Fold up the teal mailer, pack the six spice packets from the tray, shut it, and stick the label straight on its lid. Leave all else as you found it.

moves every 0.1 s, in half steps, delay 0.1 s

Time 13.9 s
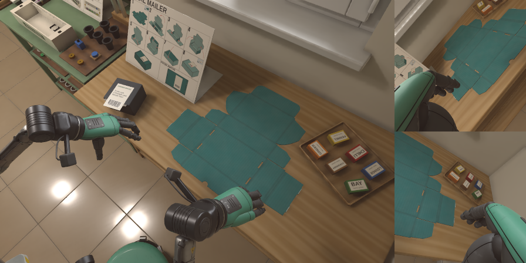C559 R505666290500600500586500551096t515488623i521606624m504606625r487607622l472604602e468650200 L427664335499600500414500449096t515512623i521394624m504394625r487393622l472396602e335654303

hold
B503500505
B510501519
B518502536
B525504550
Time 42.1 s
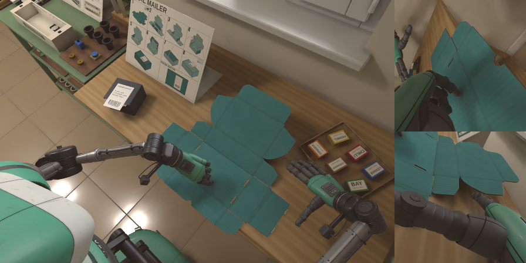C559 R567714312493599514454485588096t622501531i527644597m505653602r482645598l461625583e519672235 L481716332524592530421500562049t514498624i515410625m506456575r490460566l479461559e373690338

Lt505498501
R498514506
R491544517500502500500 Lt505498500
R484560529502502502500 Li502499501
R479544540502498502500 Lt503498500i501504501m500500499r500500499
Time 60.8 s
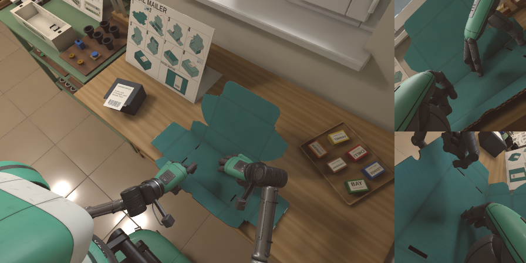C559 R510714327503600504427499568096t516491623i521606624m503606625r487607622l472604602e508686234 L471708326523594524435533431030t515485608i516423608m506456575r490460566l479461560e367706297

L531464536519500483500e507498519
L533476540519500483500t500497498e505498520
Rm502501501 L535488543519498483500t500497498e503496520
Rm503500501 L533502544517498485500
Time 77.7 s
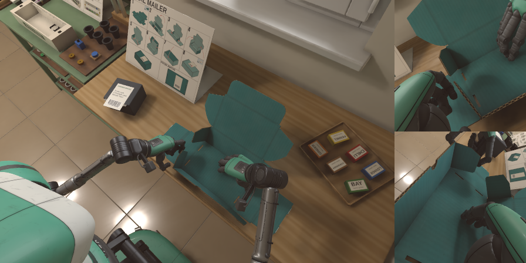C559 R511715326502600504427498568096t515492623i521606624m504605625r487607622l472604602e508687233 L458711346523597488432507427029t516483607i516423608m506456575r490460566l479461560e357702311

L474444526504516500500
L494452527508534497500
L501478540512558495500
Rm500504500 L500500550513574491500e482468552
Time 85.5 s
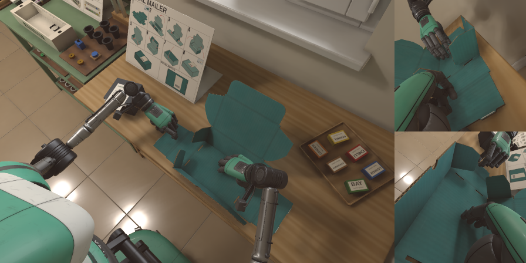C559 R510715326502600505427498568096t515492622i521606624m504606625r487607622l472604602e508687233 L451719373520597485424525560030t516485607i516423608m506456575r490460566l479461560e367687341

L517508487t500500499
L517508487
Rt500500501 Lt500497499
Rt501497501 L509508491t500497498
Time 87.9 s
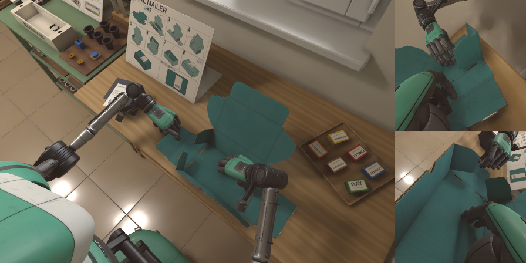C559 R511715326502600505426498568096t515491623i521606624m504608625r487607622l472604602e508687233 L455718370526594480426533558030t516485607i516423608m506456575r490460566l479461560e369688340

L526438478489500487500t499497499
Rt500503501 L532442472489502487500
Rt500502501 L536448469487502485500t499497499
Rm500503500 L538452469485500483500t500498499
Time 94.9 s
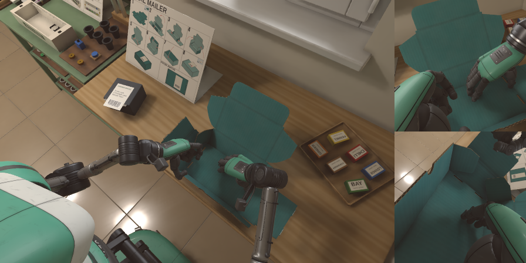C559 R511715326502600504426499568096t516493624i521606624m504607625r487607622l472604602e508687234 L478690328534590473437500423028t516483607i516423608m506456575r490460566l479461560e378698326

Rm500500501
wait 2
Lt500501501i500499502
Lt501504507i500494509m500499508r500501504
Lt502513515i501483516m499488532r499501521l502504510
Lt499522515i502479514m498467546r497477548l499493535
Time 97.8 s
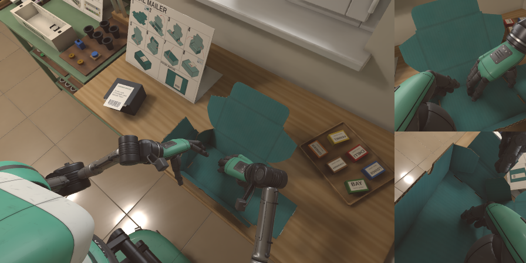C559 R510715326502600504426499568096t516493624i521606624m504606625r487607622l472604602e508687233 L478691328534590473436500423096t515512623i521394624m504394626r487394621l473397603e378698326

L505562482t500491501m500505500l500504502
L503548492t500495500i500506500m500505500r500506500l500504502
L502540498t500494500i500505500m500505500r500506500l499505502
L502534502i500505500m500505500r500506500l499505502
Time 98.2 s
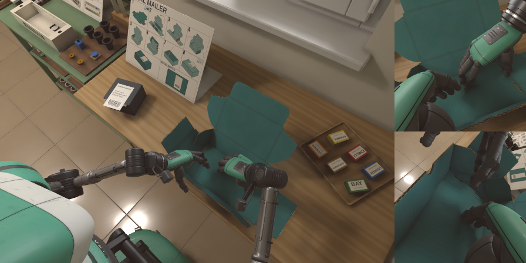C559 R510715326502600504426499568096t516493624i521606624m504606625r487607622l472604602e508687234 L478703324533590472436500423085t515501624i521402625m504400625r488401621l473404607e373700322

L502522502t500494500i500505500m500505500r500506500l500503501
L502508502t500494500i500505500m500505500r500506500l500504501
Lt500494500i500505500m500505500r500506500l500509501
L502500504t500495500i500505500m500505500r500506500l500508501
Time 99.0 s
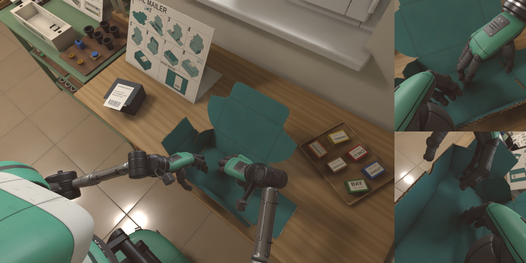C559 R510715326502600504426499568096t516493624i521606624m504606625r487607622l472604602e508687233 L478706324533590472436500423060t515488624i521414625m504413625r488416621l472419609e371701320

L502500504t500496500i500505500m500505500r500505500l500506500
Lt500496500i500505500m500505500r500505500l500505500
Lt500496500i500505500m500505500r500505500l500506500
Rm501499501 L502502502t500496500i500505500m500505500r500505500l500505500
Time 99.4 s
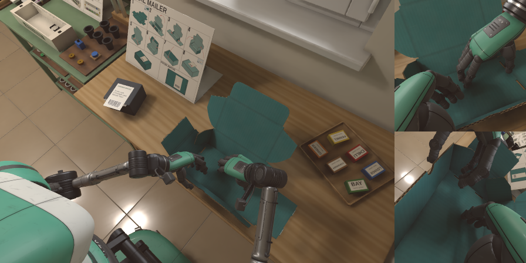C559 R510715326502600504426499568096t516493624i521606624m504606624r487607622l472604602e508687234 L479706325533590472436500423049t515484624i521421625m504419625r488422621l472426609e371701321

Rm501499502 Lt500496500i500505500m500505500r500505500l500505500
L504500504t500496500i500505500m500505500r500505500l500505500
Lt500496500i500505500m500505500r500505500l500505500
Lt500496500i500505500m500505500r500504500l500505500
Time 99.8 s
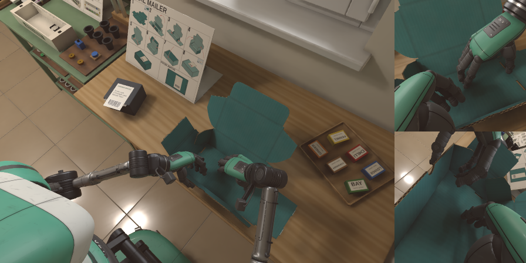C559 R510715326502600504426499568096t516493624i521606624m504606625r487607622l472604602e508687234 L479706325533590472436500423038t515480624i521427625m504425625r488428621l472433609e371701321

Lt500496500i500505500m500505500r500504500l501505500
L502502504t500495500i500505500m500505500r500504500l501505500
Lt500501500i500505500m500505500r500504500l500505500
Li500505500m500505500r500504500l500505500
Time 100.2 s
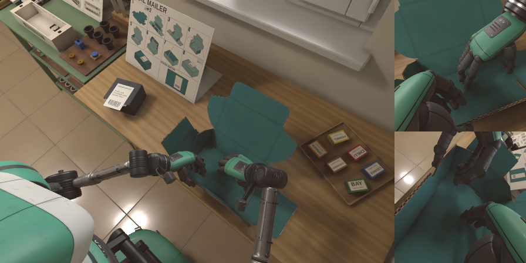C559 R510715326502600505426498568096t516493624i521606624m504606625r487607622l472604602e508687233 L479706325533590472436500423028t515476625i521433625m504431625r488434621l473439609e371701321

L502500502t500502500i500505500m500505500r500504500l500505500
Rm500500501 Li501505500m500505500r500504500l500505500
L502500502i501505500m500505500r500504500l500504500
Li500505500m500505500r500504500
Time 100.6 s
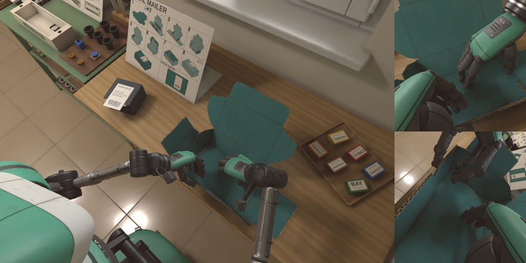C559 R510715326502600504426498568096t516493624i521606624m504606625r487607622l472604602e508687233 L479706325533590472436500423024t515478625i521439625m504437625r488439621l472446609e371701321

Li500505500m500505500r500504500
Li500505500m500505500r500505500
Li500506500m500505500r500505500
Li500505500m500505500r500505500
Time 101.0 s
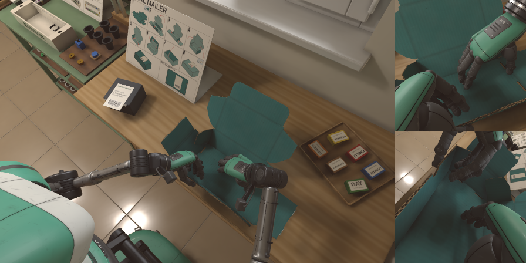C559 R510715326502600504426498568096t516493624i521606624m504606625r487607622l472604602e508687233 L479706325533590472436500423018t515478625i521445626m504444626r488444621l472447609e372701321

Lt500495500i500502500m500501500r500504500
Lt501487498i499505498m500502499
Lt500494500i500501500m500503500
Lt501487497i499506498m500504499r500505500l500504500
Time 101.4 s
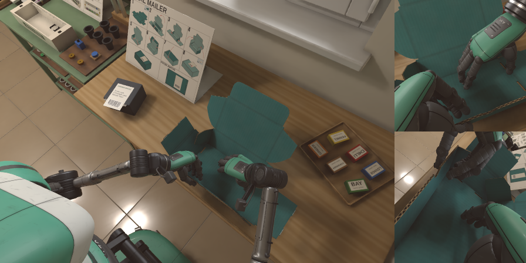C559 R510715326502600505426498568096t516493624i521606624m504606625r487607622l472604602e508687233 L479706325533590472436500423008t515472624i521451625m504447625r488449622l472447609e372701321

Lt502480493i499510495m500505497
Rt500501500 Lt503471488i498516493m500507496
Lr501505497
Lt503474490i498515493m501506498r501506497
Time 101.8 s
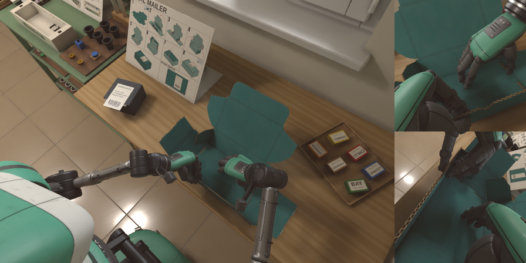C559 R510715326502600504426498568096t516493624i521606624m504606625r487607622l472604602e508687233 L479706325533590472436500423000t516466623i521453624m504451623r487451622l472451609e372701321

L502500502t503473489i497516492m501507498
Lr501505498
Lt503472488m500506497
Rm501499500
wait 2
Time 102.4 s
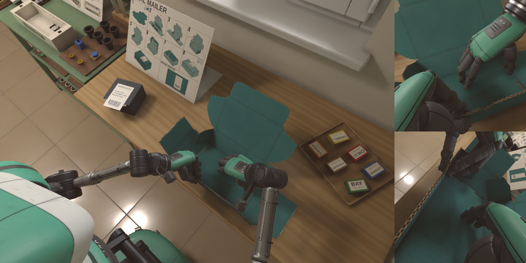C559 R510715326502600505426498568096t516493624i521606624m504607625r487607622l472604602e508687233 L480706325534590472436500423000t515466623i521454624m504453624r487452622l472451609e372701321

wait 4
Rm500499502
hold
hold
hold
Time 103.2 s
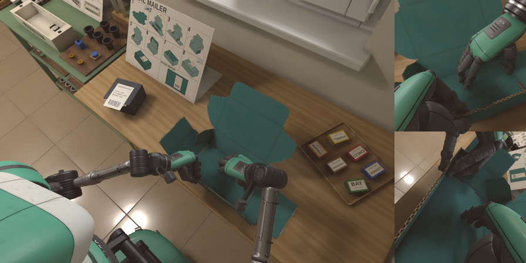C559 R510715326502600504426499568096t516493624i521606624m504607625r487607622l472604602e508687234 L480706325534590472436500423000t515466623i521454624m504453624r487452622l472451609e372701321

hold
Rt501501500 Lm501506496r501506497
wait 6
L502502504
L504502506
L507504508
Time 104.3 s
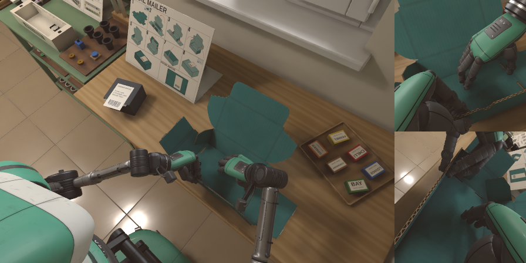C559 R511715326502600505426498568096t516493624i521606624m504607625r487607622l472604602e508687233 L480706326534590472436500423000t515466623i521454624m504453624r487453622l472451609e372701321

R500512498 L507504508
R502490498496502500500 L504504506
R504466494496508500500m501498500
R511436487496518504500t500497500m501499499
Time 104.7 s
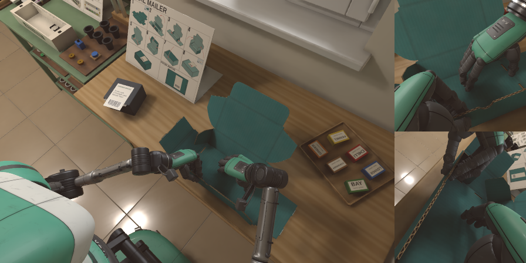C559 R511713326502600503427499569096t516494624i521606624m504606626r487607622l472604602e508687233 L481706327534590472436500423000t516466623i521454624m504453624r487454621l472451609e372701321

R518420477497526508500t499496500m500501499 L500504500500500500500
R524414472497534512500t499495499
R526420472497536512500t499497499
R517452481499524508500
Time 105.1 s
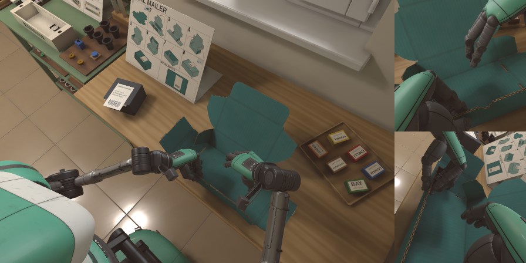C559 R514696321495600502444496583096t516489623i521606624m504606625r487607622l472604602e511684230 L481706327534590472436500423000t516466623i521454624m504453624r487454621l472451609e372701321

R506484494
R500500500 Lt502472488m501506497r502505497
hold
hold
hold
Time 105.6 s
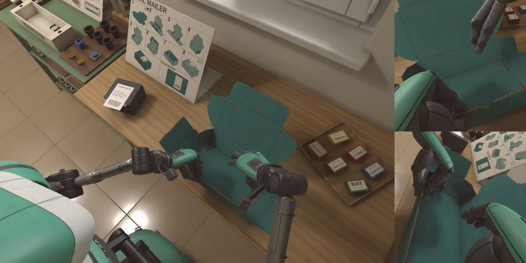C559 R516692319493600502450495586096t515488623i521606624m504606625r487607622l472604602e512684229 L481706327534590472436500423000t516466623i521454624m504453624r488454621l472451609e372701321

hold
hold
R500502500
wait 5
Rm500499500
Ri499500500m500485500r500492501l500498501
Ri497499500m500453485r500462496l501484506
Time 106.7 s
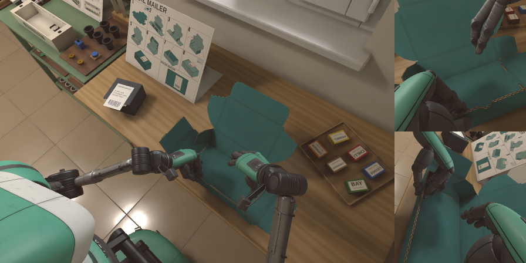C559 R516692319493600502450495586096t515488623i521606624m504606625r487607622l472604602e512684229 L481706327534590472436500423000t516466623i521454624m504453624r488454621l472451609e372701321

Ri495499500m501445465r502437471l505449499
Rm502458453r503446450l507437472
Rm502482464r502472454l505456454
Ri499500500r501496473l502484462
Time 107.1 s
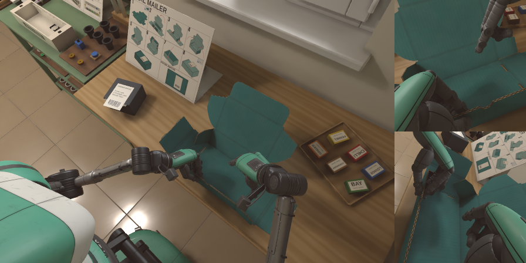C559 R516692319493600502450495586074t515488623i516606624m505549592r489544595l477554600e512684229 L481706327534590472436500423000t516466623i521454624m504453624r488454621l472451609e372701321

Rl500500482
Rr500501496
Rr500500498l500501497
Rl501500498
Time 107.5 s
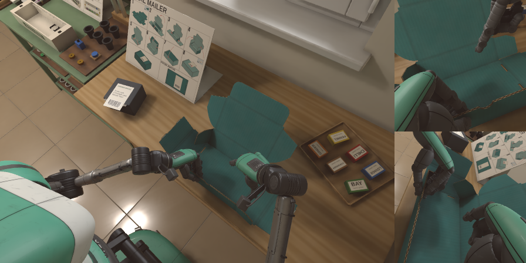C559 R516692319493600502450495586071t515488623i515606624m506543575r490540567l478539561e512684229 L481706327534590472436500423000t516466623i521454624m504453624r488454621l472451609e372701321

hold
hold
Lt501472489r501504498
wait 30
R524504496502522504500t500506502i500499501
R545508489507542508500t500513502i500493502
R553508484511550507500t500516499i500489501
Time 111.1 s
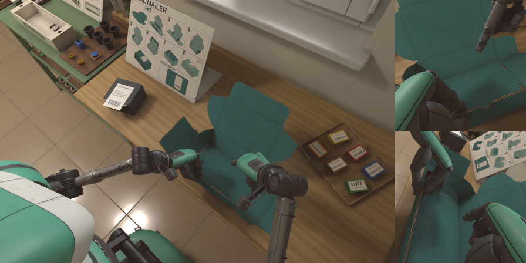C559 R517693319492600503456494589070t515489623i515605624m506543575r490540566l479539560e512684227 L481706327534590471436500423000t515466624i521454624m504453624r488453621l472451609e372701321

R553508486511552507500t500513496i500486499
R551508488509552507500t500510490i500488494
R551510486509550507500t501511484i500488487 Lt500472488m501507496
R551510486509550507500t501509489i500490488
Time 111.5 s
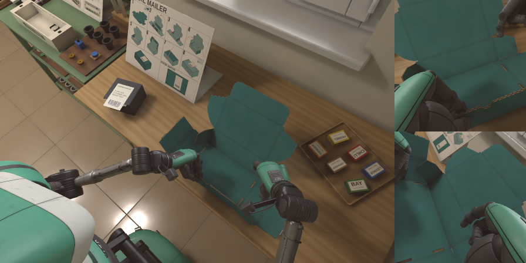C559 R529694316490598514493485599043t515507620i515589623m506543575r490540566l479539560e509688217 L481706327534590472436500423000t515466624i521454624m504453624r488453621l472451609e372701321

R551510486509550507500t500507500i501490495m500500498r500500499l500501499e472522478
R549508488509550507500t499500499i499500498m500500499r500501500l500501500
R549510488509550507500t499500499i500500499
R547514488509548507500t500511495i501490496m500500499r500500498l500500499 Lm502508495
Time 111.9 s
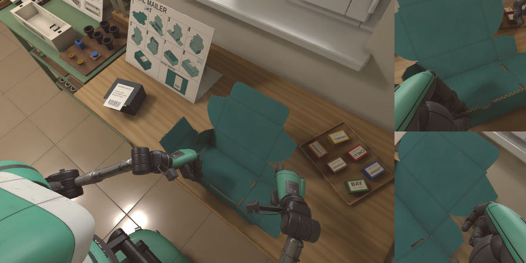C559 R540696313491596525531479593028t516517612i516577613m506544573r490540566l479539559e504692212 L481706327534590472436500423000t515466624i521454624m503453624r488453621l472451609e372701321

R543520489508544505500t502522493i504478492m500500497r500500497l500500497
R531540492506534504500t500498499i500502498m500500501r500499500l500499500
R518562499502520502500t500492499i499508499r500500502l500500501
R510576521500508500500t499486501i498514501
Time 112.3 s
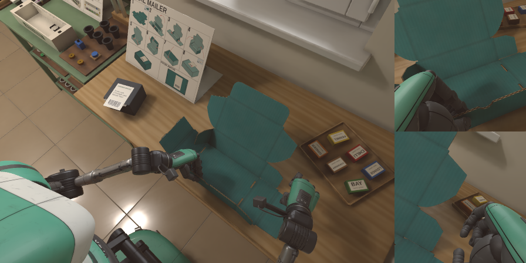C559 R549701311495594533559476577008t517530606i518564607m506543572r490540564l478539558e497696211 L481706327534590472436500423000t515466624i521454624m503453624r488453621l472451609e372701321

R503574542500502500500i499505499
R484554551t500497500
R460528549
R444500522
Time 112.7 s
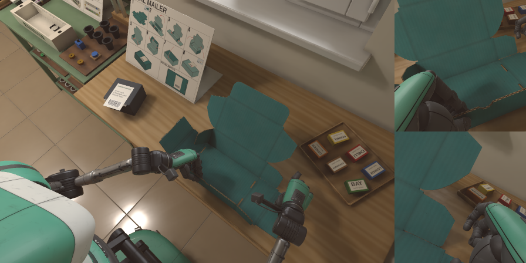C559 R549716318496594533562477575029t516517607i516578608m506543574r490540566l478539559e493699215 L481706327534590472436500423000t515466624i521454624m503453624r488453621l472451609e372701321

R435482493
R427476483
R417476492
R415484512 Lm502508495r500502499
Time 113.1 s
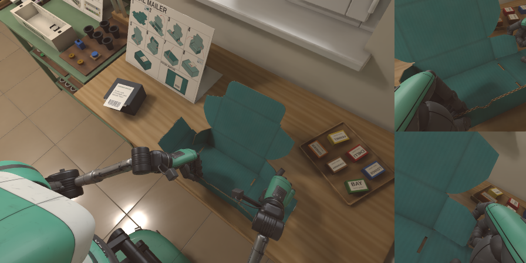C559 R536713319497594534563476574030t516516607i516579608m506544574r490540566l478539559e487702213 L481706327534590472436500423000t515466624i521454624m503454624r488454621l472451609e372701321

R420492532
R437502543i500499500 Li498517491m501507496
R463506537 Lm498502499
R514498493
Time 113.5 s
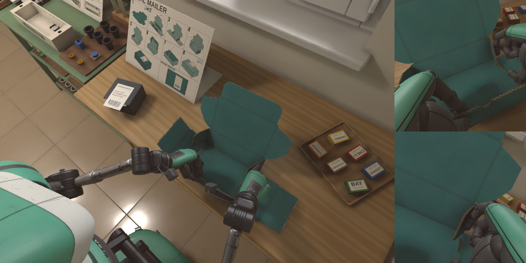C559 R519712325497594533562476574030t516516607i516578608m506544574r490540566l478539559e480704216 L481706327534590472436500423000t515466624i521453624m506454624r487454621l472451609e372701321

R562486449 Lm500506497
R593480435
R598482444 Lm501507496
R564490469 Lm502508495
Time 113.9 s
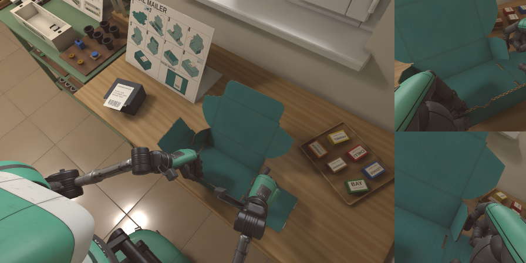C559 R529709318496594533562476575029t516516607i516577608m506544574r490540566l478539559e485703212 L481706327534590472436500423000t515465624i521453624m503453624r487454621l472451609e372701321

R521496490
Lm500505497
R500500500 Lm498502499
R500502494496500500500
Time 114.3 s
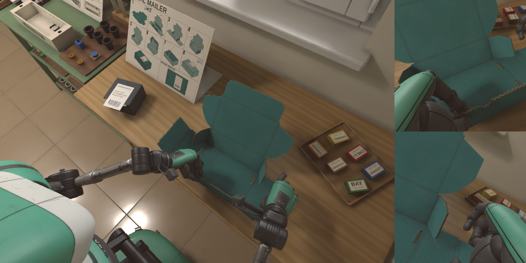C559 R537708314496594533562476575029t516516607i516577608m506544574r490540566l478539559e489701210 L481706327534590472436500423000t515465624i521453624m507453624r487454621l472451609e372701321

R502506468478498500500 Lm499505497
R499510440460494499500
R487510429464494501500e516488473 Lt501473488m500507497
R471508428478496502500
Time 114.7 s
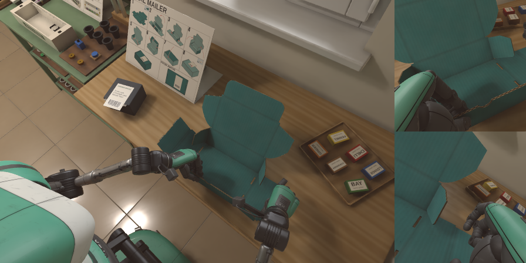C559 R537709306496598519561488578029t516516607i516577608m506544574r490540566l478539559e492699207 L481706327534590472436500423000t515465624i521453624m504453624r487454621l472451609e372701321

R457508429488498501500 Lm501507496
R451508430
R447508434 Li498518491m502508495
R445508442
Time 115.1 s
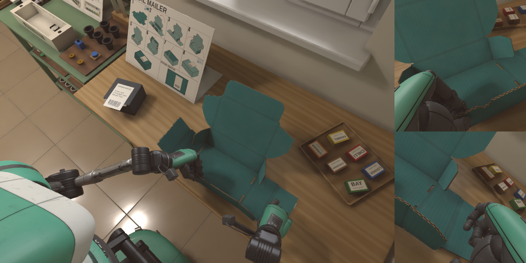C559 R529711290496600508559496580029t516516607i516577608m506544574r490540566l478539559e487698195 L481706327534590472436500423000t515465624i521453624m503454624r487454621l472451609e372701321

R440506476
R443502516
R472502550500500502500
R495504573502498504500
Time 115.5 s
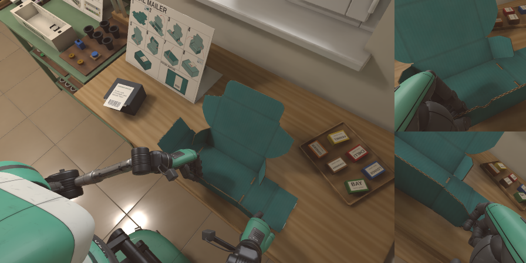C559 R517712285496600508560496580029t516516607i516577608m506544574r490540566l478539559e479698188 L481706327534590472436500423000t515465624i520453624m503454624r487454621l472451609e372701321

R494506583505498508500
R484506581509498511500i500501500 Lt499472487i498518491m501504497
R466506575511498513500i500502500 Lt497472487m501501499
R453506564511498513500
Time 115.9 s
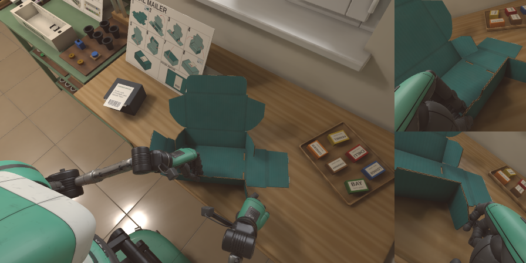C559 R515714301490599511560497580029t516516607i516577607m506544574r490540566l478539559e483702202 L481706327534590472437500423000t519466624i521451625m504458621r488456620l472451609e372701321

R447504544511498513500 Lt496472487i497521489
R454502524509498509500 Li497519490m500500501
R498496494500496498500i501495500 Lt502470488i498517492m500501500
R548486466489492487500i501491500
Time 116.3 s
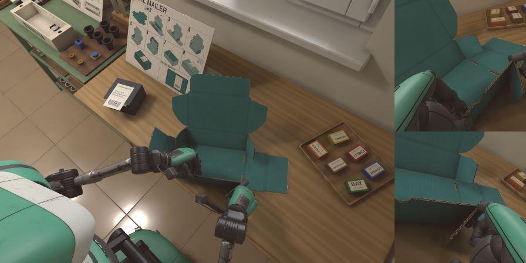C559 R508715310482597518562497578033t516516607i515585608m506543574r490540566l478539559e479704208 L479706328533590473437500422000t516468624i521454624m505458621r488456620l472451609e372700322

R576468444484494479500i501491499
R577452434486496479500i501497500 Lt500473488i498519490m500504497
R545430459493494484500i500501500
R515418491499490488500
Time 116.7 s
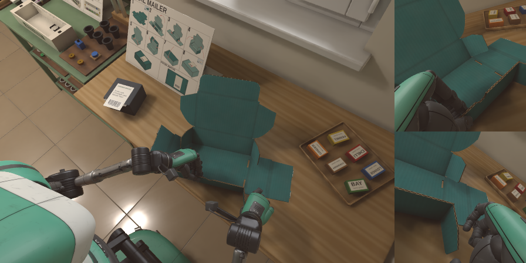C559 R521708299493599509560496580028t516516607i516576607m506543574r490540566l478539559e487700203 L481706327534590472436500423000t518466624i520452625m504456623r488456620l472451609e372701321

R503434516505472482500
R504458530510450471500
R507478538515436461500
R507486542517428457500e520482476 Lt498473488m501503499
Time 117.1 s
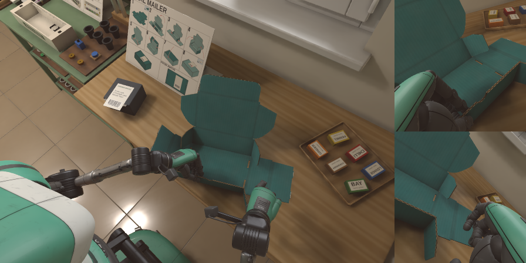C559 R523695301506599512540486591029t516516607i516577608m506543574r490540566l478539559e496696204 L481706327534590472436500423000t519466624i521452625m504457622r488456620l472451609e372701321

R505490544519426454500
R507492544519426454500
R509494543519424456500
R511492543519424456500e537474509
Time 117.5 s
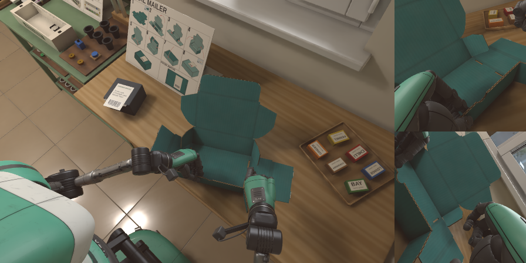C559 R525692311527591533480472594029t516516607i516577607m506543574r490540566l478539559e502691200 L481706327534590472436500423000t518465624i521452625m504457622r488456620l472451609e372701321

R513492543521426454500e532482528
R511492541519430458500e527486538
R508496525512456475500e516490529
Lt497473488i497520490m501503498
